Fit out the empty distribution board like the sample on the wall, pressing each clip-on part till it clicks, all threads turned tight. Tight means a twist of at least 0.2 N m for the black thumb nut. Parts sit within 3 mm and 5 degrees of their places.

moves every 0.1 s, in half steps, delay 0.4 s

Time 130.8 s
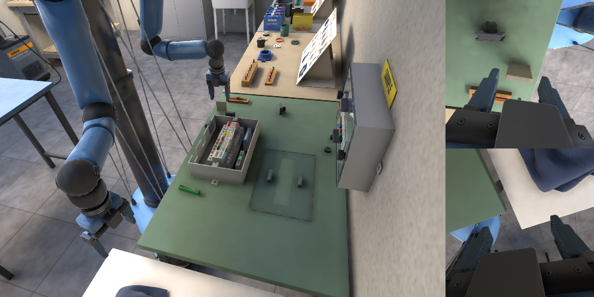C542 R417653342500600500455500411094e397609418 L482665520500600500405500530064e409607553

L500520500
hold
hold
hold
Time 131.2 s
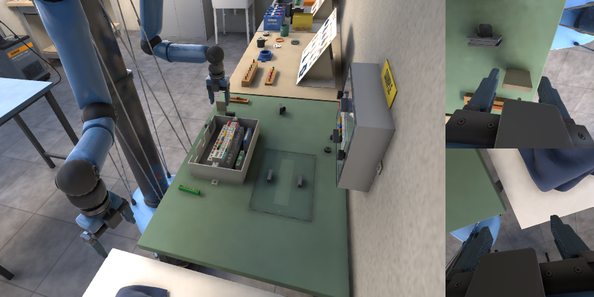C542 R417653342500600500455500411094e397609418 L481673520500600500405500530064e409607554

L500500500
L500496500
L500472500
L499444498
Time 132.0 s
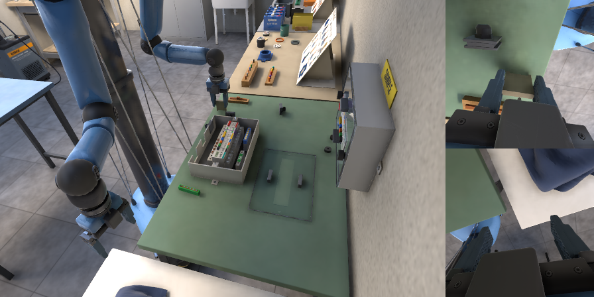C542 R417653342500600500455500411094e397609418 L481670520501600500405501530047e409607554

L500476382499500502500
L498494376
L497502372
L497502372
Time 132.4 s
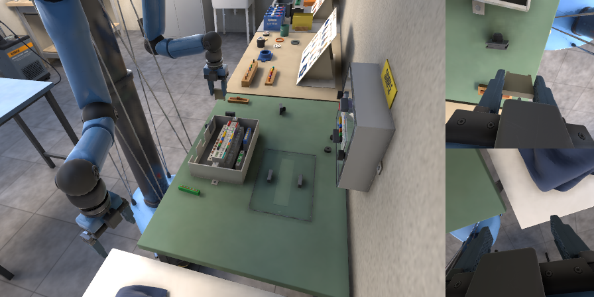C542 R417653343500600500455500411094e397609418 L481652509501600501404501530047e420610555

L497502372
L495502373
L495502373
L498502374
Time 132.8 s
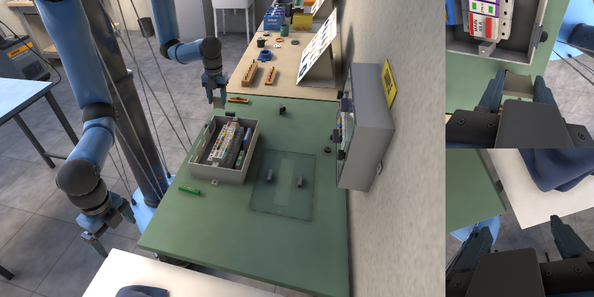C542 R417653342500600500455500411094e397609418 L481651483500600501404500530047e437613543

L498502374498498501500
L497502372
L498502376
L498502383
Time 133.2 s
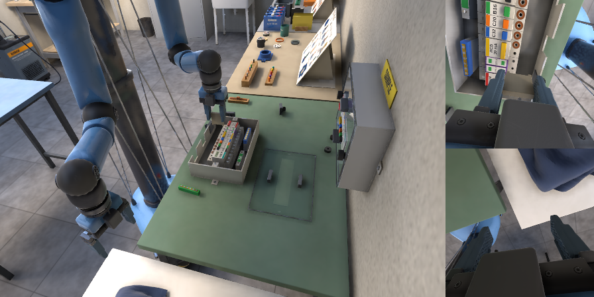C542 R417653342500600500455500411094e397609418 L480651455500600500404500530047e447611522

L496500408
L498500436
L500500469
hold
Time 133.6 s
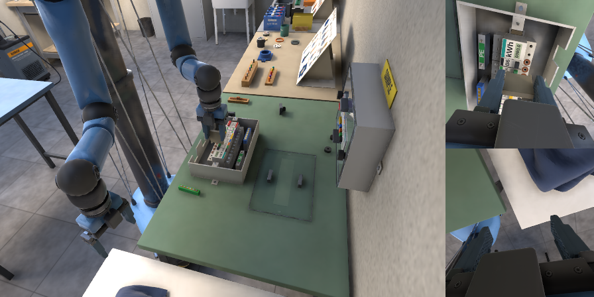C542 R417653342500600500455500411094e397609418 L479652429500600500404500529047e453603500

L498498501
hold
hold
hold
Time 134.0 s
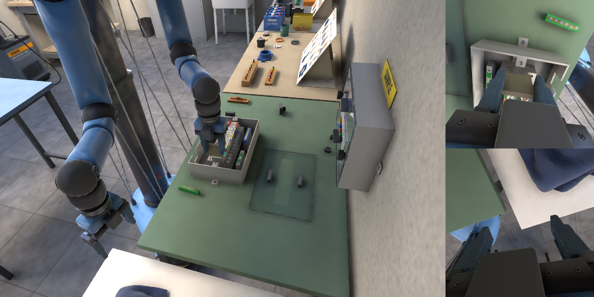C542 R417654342500600500455500411094e397609418 L479652417500600500404500529047e454599493

L501528502502500499500
L501554504
L500566506502502499500
L501564504
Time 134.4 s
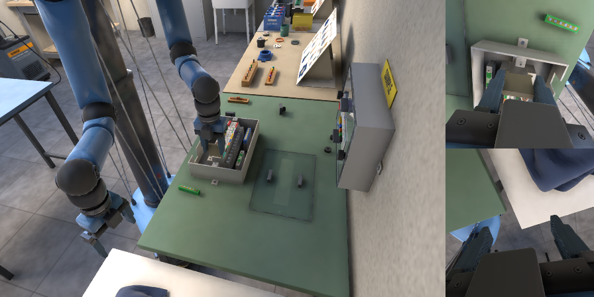C542 R417653342500600500455500411094e397609418 L479652417500600500404500529047e454599493

L501554502
L501540502
L501528502
L501522502
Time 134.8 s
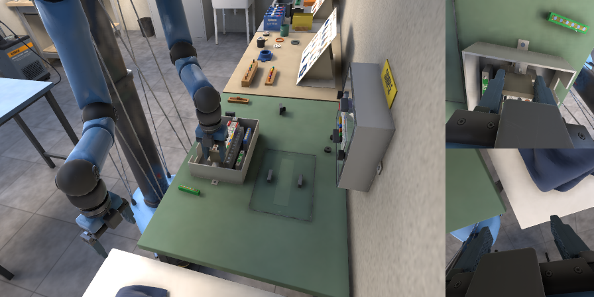C542 R417653342500600500455500411094e397609418 L479663418500600501404500529047e454598493

L501518502
L501520502
L501526502
L502534501
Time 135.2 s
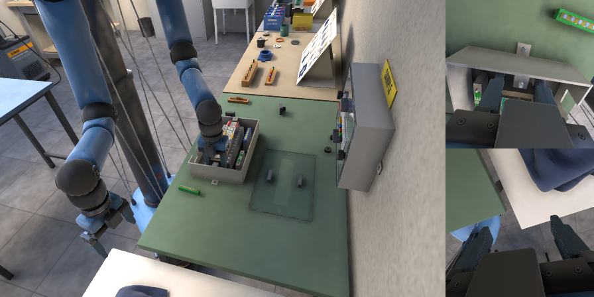C542 R417653342500600500455500411094e397609418 L479672418500600501404500530047e454598492

hold
L501532504500500500513
L501518504
L501502504
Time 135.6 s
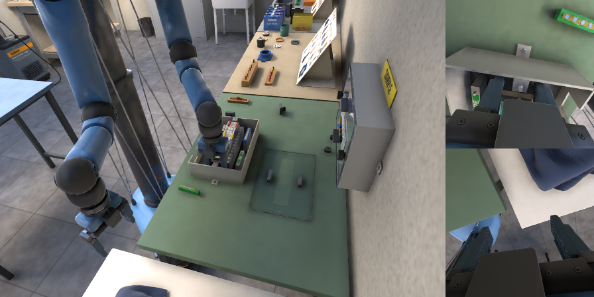C542 R417653343500600500455500411094e397609418 L479673418500600501404500529047e455597491

L501498502
hold
L499494502
hold
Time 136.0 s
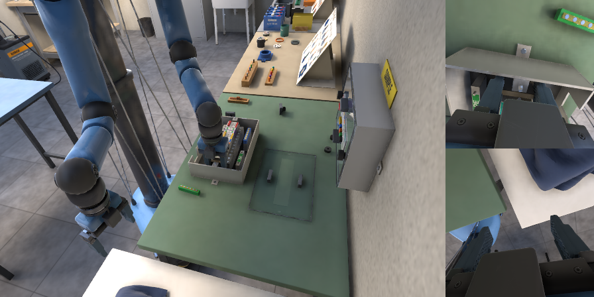C542 R417653343500600500455500411094e397609418 L479673418500600501404500530048e454598493

hold
hold
hold
hold
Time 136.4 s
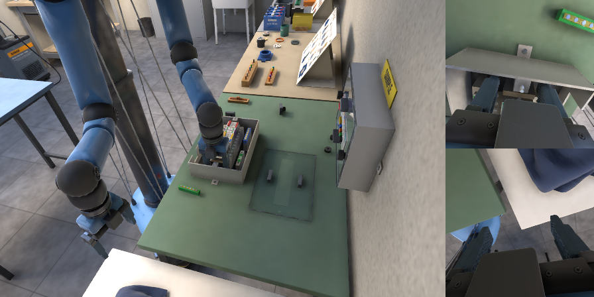C542 R417653342500600500455500411094e397609418 L479672419500600501404500530060e454598493

hold
L500472500
L499442504
L503418518
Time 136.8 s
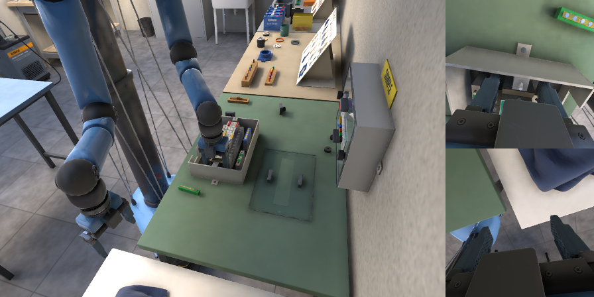C542 R417653342500600500455500411094e397609418 L479672419500600501404500530060e454598493

L508408539500500500472
L515426573
L520454600
L523478616
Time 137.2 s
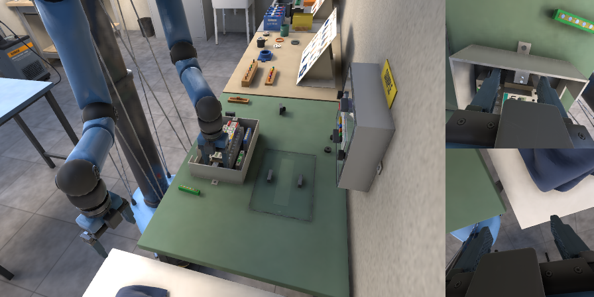C542 R417653342500600500455500411094e397609418 L479664419500600501404500530060e453600496

L524492622
L524500622
L524502620
L524502620
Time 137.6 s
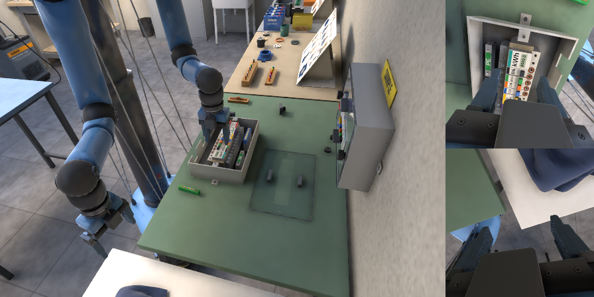C542 R417653342500600500455500411094e397609418 L483650436501600500404501530046e451607511

L524502620
L524500622
L524500622
L524500620
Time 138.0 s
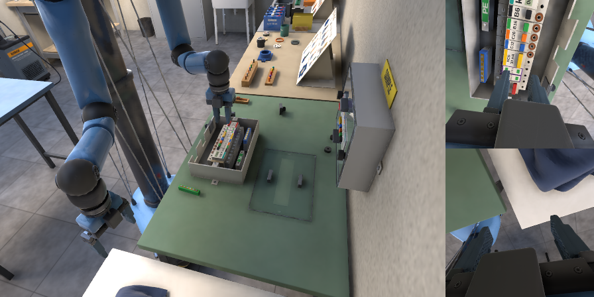C542 R417653342500600500455500411094e397609418 L488649462500600500404500530032e445612530

L522500622
L522502622502502499500
L524502620
L526500619
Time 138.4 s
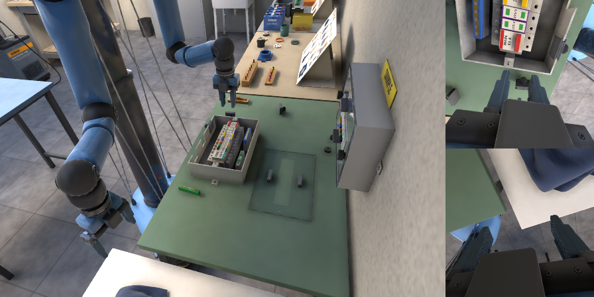C542 R417653342500600500455500411094e397609418 L493649488500600500404500530032e436613542

L524504620
L523520616
L522540606
L517570578
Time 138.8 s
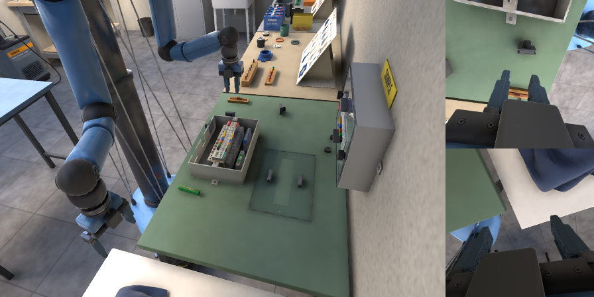C542 R417653342500600500455500411094e397609418 L498649514500600500405500530032e427612544

L509592549
L502584524
L502558508
L501530502
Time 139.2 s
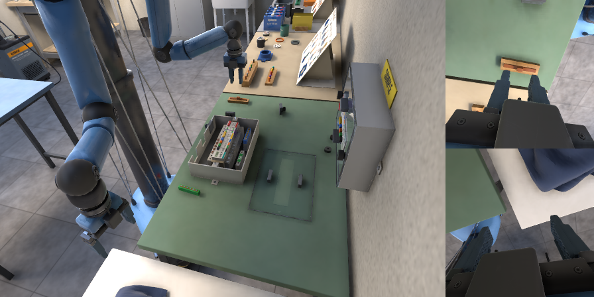C542 R417653342500600500455500411094e397609418 L503655538500600500405500530032e425612540

L500510500
hold
hold
L499516502
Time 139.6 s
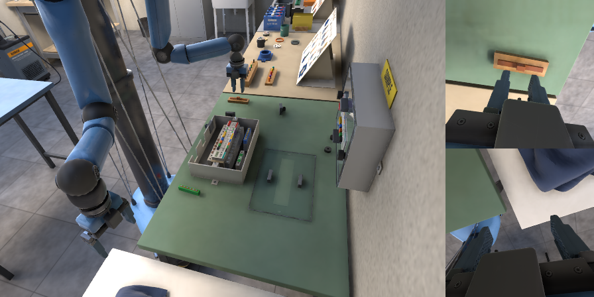C542 R417653342500600500455500411094e397609418 L504671542500600500405500530032e424612540

L499530502499502502500
L499532502
L501528502500500500475
L500516500
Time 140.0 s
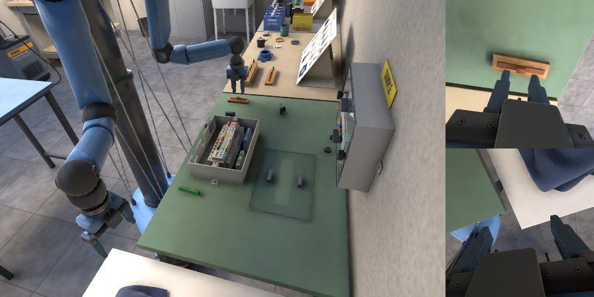C542 R417653342500600500455500411094e397609418 L504672542501600501405500530032e424612540

hold
hold
L498500501
hold
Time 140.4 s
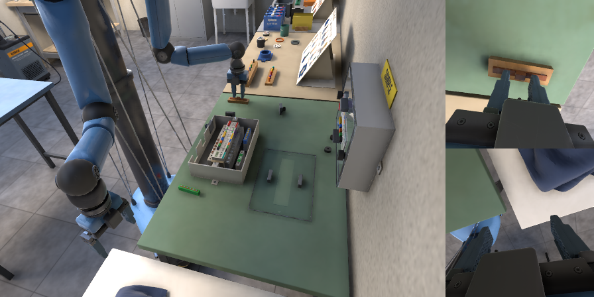C542 R417653342500600500455500411094e397609418 L504678543499600500405499531032e424612540

L500496500
L500474500
L499446496500498500500
L494422479500490500500
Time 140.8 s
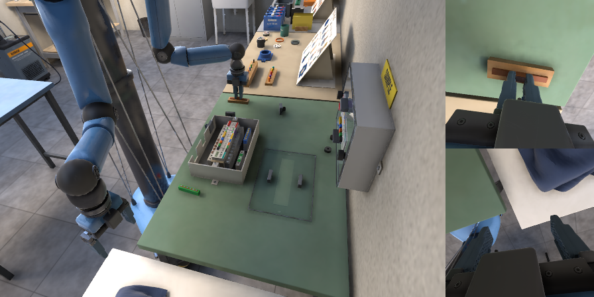C542 R417653342500600500455500411094e397609418 L504678543500600500405500531015e424612539

L488412456500480500500
L480432425498466501500
L471460400498454501500
L468482388499448502500
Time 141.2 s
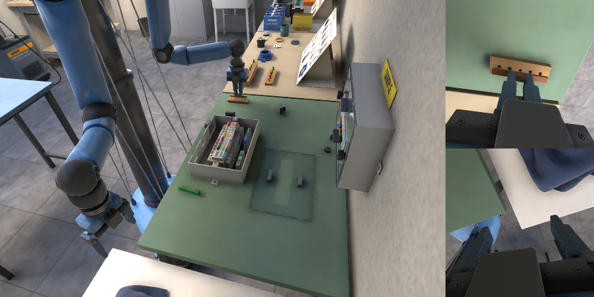C542 R417653342500600500455500411094e397609418 L504670542500600500404500529015e423612540

L467494385499446502500
L469500382498444501500
L467502383498444501500
L467502385498446501500
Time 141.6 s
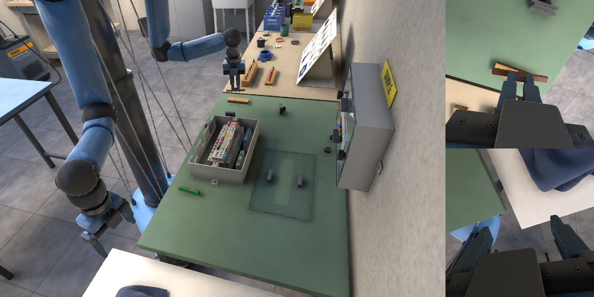C542 R417653342500600500455500411094e397609418 L499657524500600501400500502015e423612545

L467500383498446501500
L468500380498444501500
L469500382499444502500
L469500382499446502500
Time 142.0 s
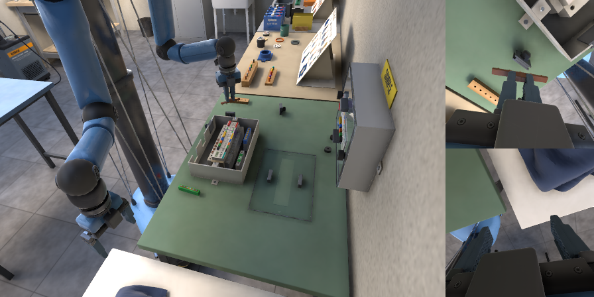C542 R417653343500600500455500411094e397609418 L492657499500600501408500462015e431612547

L467500383498446501500
L468500386498446501500
L469500392498450501500
L477500415500460500500
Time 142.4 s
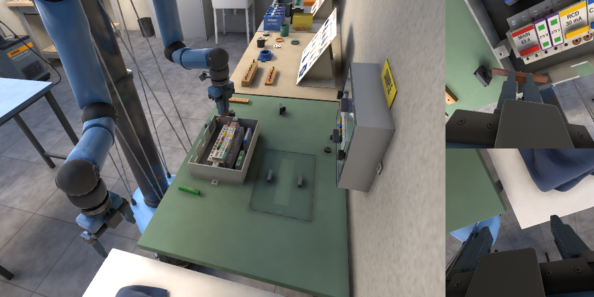C542 R417653342500600500455500411094e397609418 L485657474500600501431500428015e441613536

L485500442500472500500
L492500471498486501500
hold
hold
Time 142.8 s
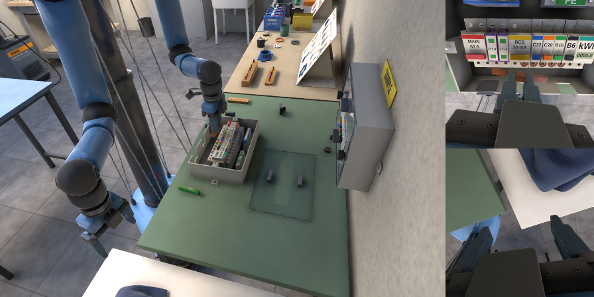C542 R417653342500600500455500411094e397609418 L478657450500600500462500407015e447611521

hold
hold
L499500498
L499510498
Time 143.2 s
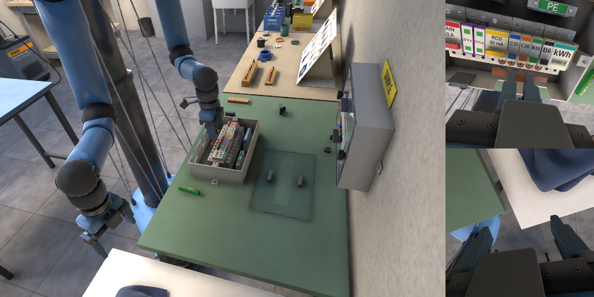C542 R417653342500600500455500411094e397609418 L477657445500600500471500404015e447610518

L498532499
L498544499501500502500
L500538500
L500528500
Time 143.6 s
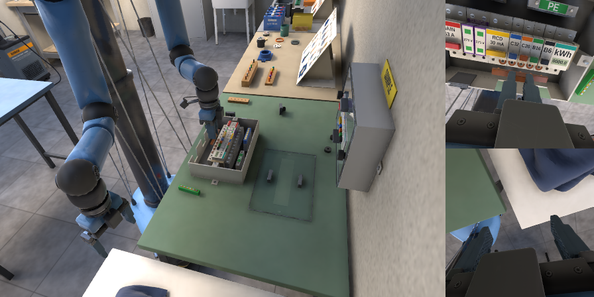C542 R417653342500600500455500411094e397609418 L477658445500600500471500404015e447610518

L500522500
L500520500
L500518500
L499526498500500500500
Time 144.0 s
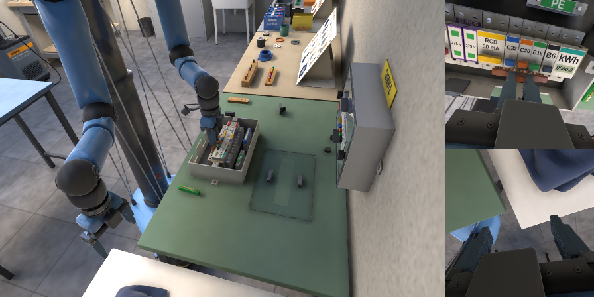C542 R417653342500600500455500411094e397609418 L476666445499600500471500404015e447610519

L499534498
L500538500
L500538500
hold
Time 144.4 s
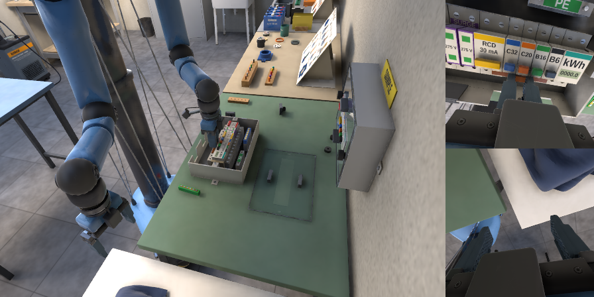C542 R417653343500600500455500411094e397609418 L476668445500600500471500404015e447610518

hold
hold
L499520498501500504511
L499506498
L499502498
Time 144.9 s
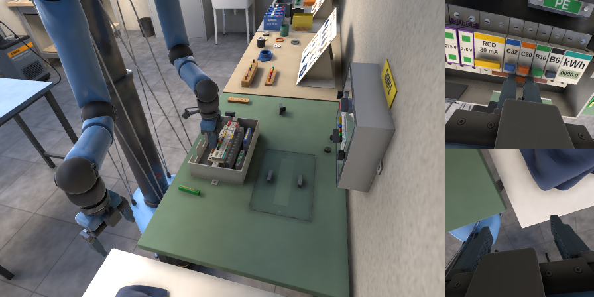C542 R416653343500600500455500411094e397609418 L476668445501600500471500404015e447610518

L499500498
hold
L499498498
hold
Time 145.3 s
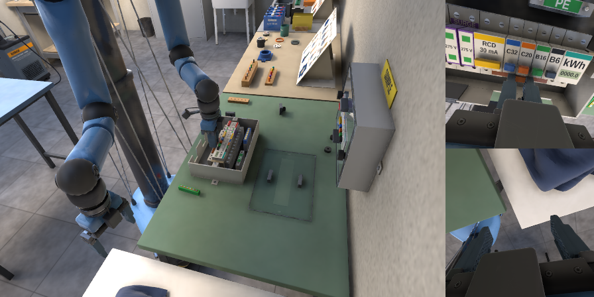C542 R417653342500600500455500411094e397609418 L476668445500600500471500404015e447610519

L499492498
L500468500
L501442504500500500519
L505424519
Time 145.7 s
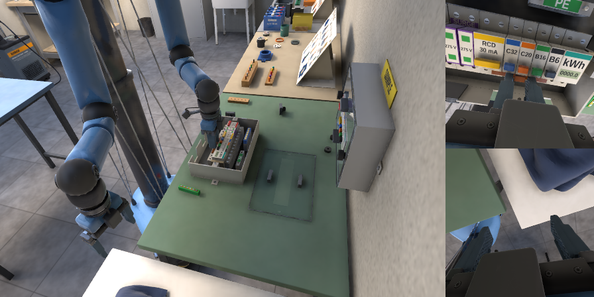C542 R417653342500600500455500411094e397609418 L476668445499600500471500404026e447610519

L511424541500498500500
L520450573502496499500
L527478601502494499500
L531496616500494500500
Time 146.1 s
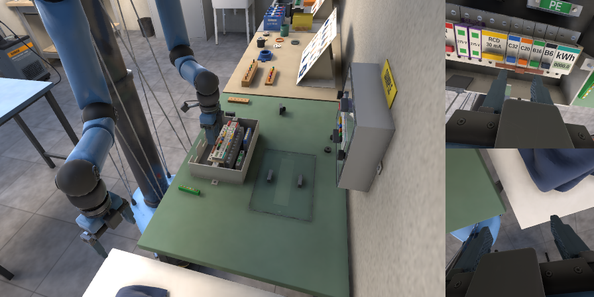C542 R417653342500600500455500411094e397609418 L477656446499600500471500404045e447610519

L533500624500494500500
L534502628502492499500
L533504626502492499500
L531510616501494498500
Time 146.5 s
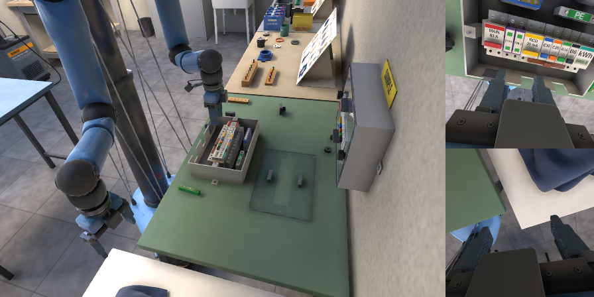C542 R417653342500600500455500411094e397609418 L482649465499600500475499403045e443613532

L527524601501494498500
L518554570
L510582539502498499500
L505580517
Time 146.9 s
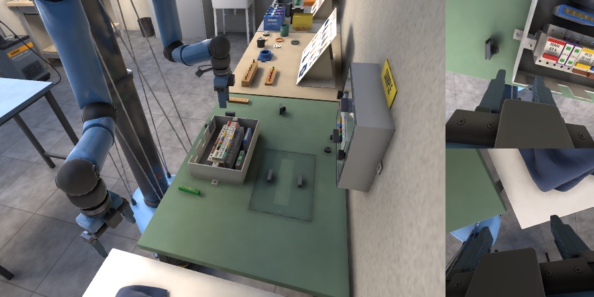C542 R417653343500600500455500411094e397609418 L490650492500600499480499402045e433613545

L502560506
L501532502
hold
L500502500
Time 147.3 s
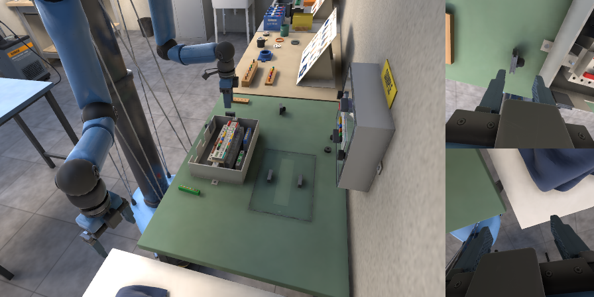C542 R417653342500600500455500411094e397609418 L492664502500600500482500402045e427612548

hold
L500502500
L500518500
L499538502
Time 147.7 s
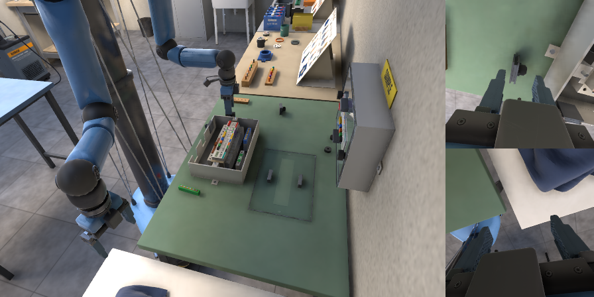C542 R417653342500600500455500411094e397609418 L492669502500600500482500402045e427612548

L499548502500502500500
L499546502
L500540500
L500532500499500498481
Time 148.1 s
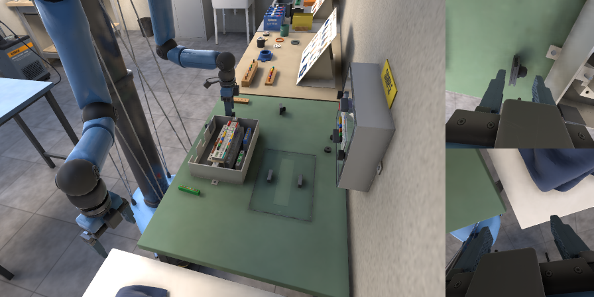C542 R417653342500600500455500411094e397609418 L492673502500600500482500402045e427612548

L500518500
hold
hold
hold
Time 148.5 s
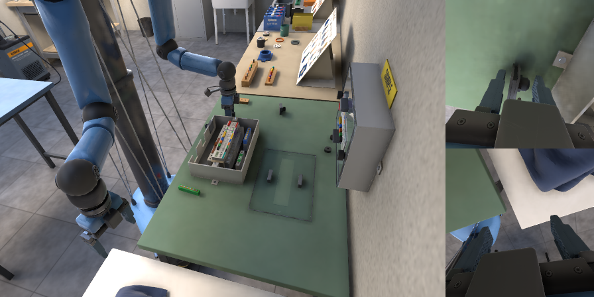C542 R417653342500600500455500411094e397609418 L492682503500600500481500402045e427612548

hold
L500494500
L500470500
L499442498500502500500
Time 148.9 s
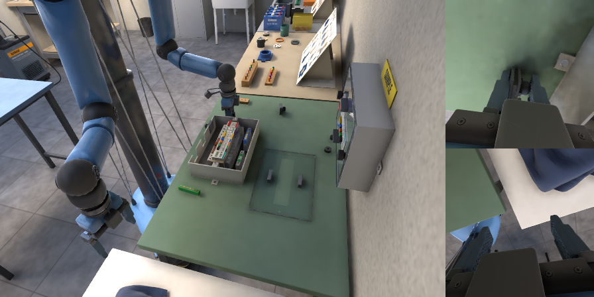C542 R417653342500600500455500411094e397609418 L492683503501600500481500402030e427612548

L492414486501510502500
L483400467501522502500
L467420436501544502500
L453452409499564502500
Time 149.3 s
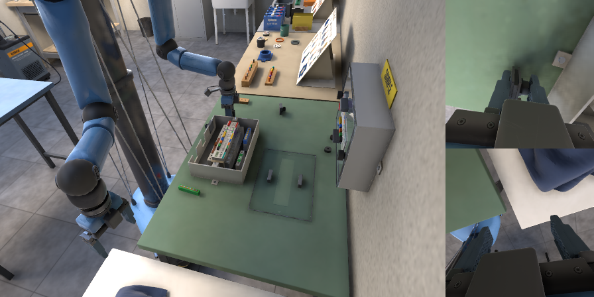C542 R417653342500600500455500411094e397609418 L492676503501600500480500402030e426612548

L445480395499574504500
L442498389499578504500
L441504385499580504500
L441506385499580504500
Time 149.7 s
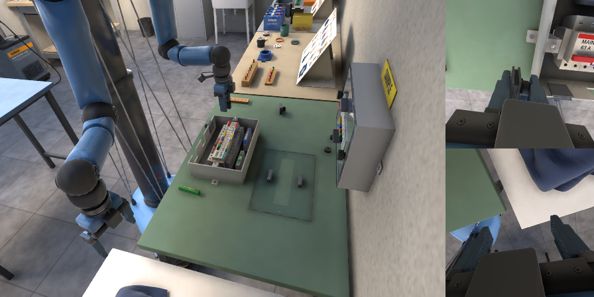C542 R417653343500600500455500411094e397609418 L485660490500600500451500413030e431612548

L441506387497578505500
L441504387497578505500
L442504389497578503500
L445504395495574503500
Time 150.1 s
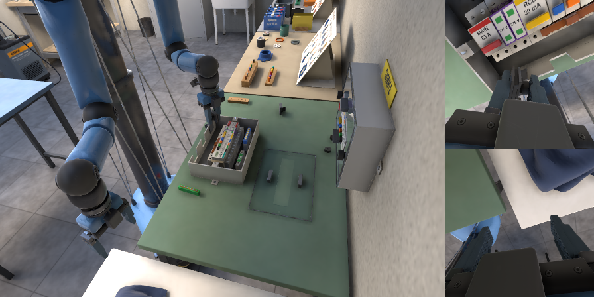C542 R417653342500600500455500411094e397609418 L473660466498600502411499455030e440613536

L455504417497558505500
L468502442499540502500
L484500471498522501500
hold
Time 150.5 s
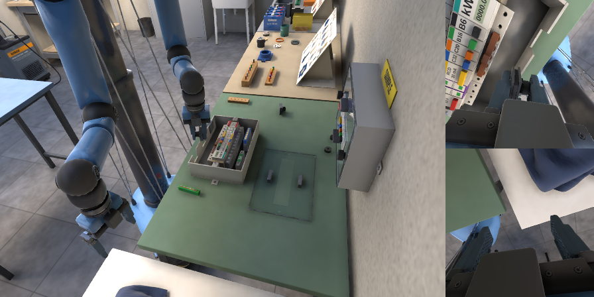C542 R417653342500600500455500411094e397609418 L460661442496600502401496511030e444610519

hold
hold
L500500500
hold
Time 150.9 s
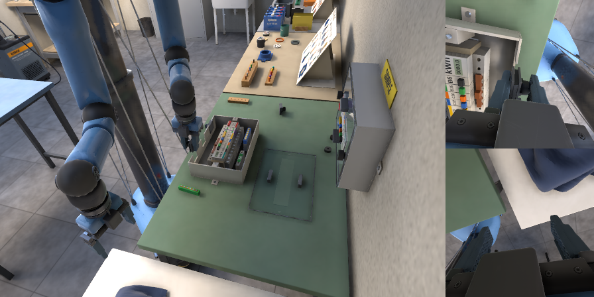C542 R417653342500600500455500411094e397609418 L456661434496600502405495529030e444608512

L499506498
L499518498501498502500
L500522500
L502516499
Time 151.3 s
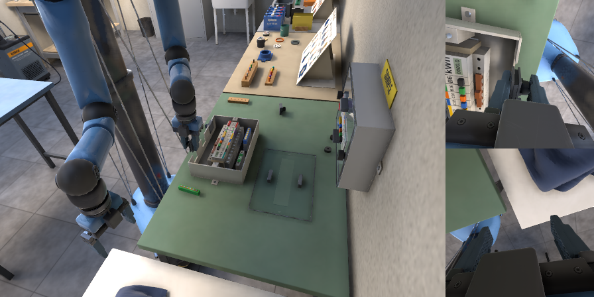C542 R417653342500600500455500411094e397609418 L456661435495600502404495529030e444608512

L502508499
L501502502
hold
L499500502
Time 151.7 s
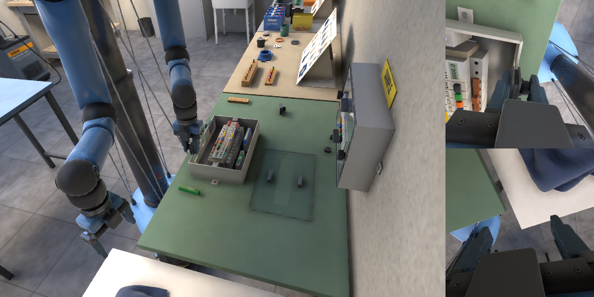C542 R417653342500600500455500411094e397609418 L456665434494600502404494528030e444608512

L498500501
L498502499
hold
L500502500
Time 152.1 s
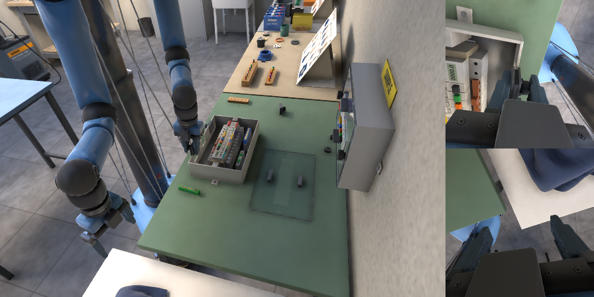C542 R417653342500600500455500411094e397609418 L456665434495600502404494528030e444608512

L502512499
L502528499
L500536500
L500536500
